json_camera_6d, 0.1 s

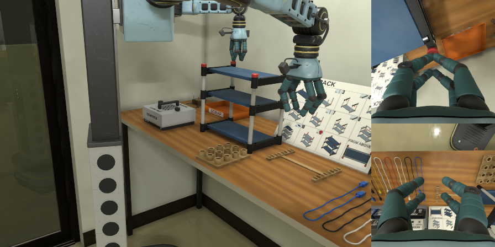R 302 -41 894, -1 95 31, -57 -26 78, 32, tips 19 -24 131, 19 24 131, -19 24 131, -19 -24 131. L 238 -302 1550, 0 95 31, -21 -30 93, 0, tips 19 6 131, 19 -5 131, -19 -6 130, -19 5 131. Base. Camera 1297, 1 -95 -31
{"right": {"position": [0.302, -0.041, 0.894], "rotation": [-0.822, 0.173, -0.542, -0.569, -0.260, 0.780], "gripper": 0.032, "thumb": [0.019, -0.024, 0.131], "index": [0.019, 0.024, 0.131], "middle": [-0.019, 0.024, 0.131], "ring": [-0.019, -0.024, 0.131]}, "left": {"position": [0.238, -0.302, 1.550], "rotation": [-0.978, 0.067, -0.199, -0.210, -0.305, 0.929], "gripper": 0.000, "thumb": [0.019, 0.006, 0.131], "index": [0.019, -0.005, 0.131], "middle": [-0.019, -0.006, 0.130], "ring": [-0.019, 0.005, 0.131]}, "base": [0.000, 0.000, 0.000]}

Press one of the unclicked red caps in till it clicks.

{"right": {"position": [0.302, -0.041, 0.893], "rotation": [-0.822, 0.172, -0.543, -0.569, -0.260, 0.780], "gripper": 0.032, "thumb": [0.019, -0.024, 0.131], "index": [0.019, 0.024, 0.131], "middle": [-0.019, 0.024, 0.131], "ring": [-0.019, -0.025, 0.131]}, "left": {"position": [0.238, -0.285, 1.555], "rotation": [-0.978, 0.066, -0.198, -0.209, -0.306, 0.929], "gripper": 0.000, "thumb": [0.019, -0.011, 0.122], "index": [0.019, 0.021, 0.115], "middle": [-0.019, 0.019, 0.115], "ring": [-0.019, -0.020, 0.115]}, "base": [0.000, 0.000, 0.000]}
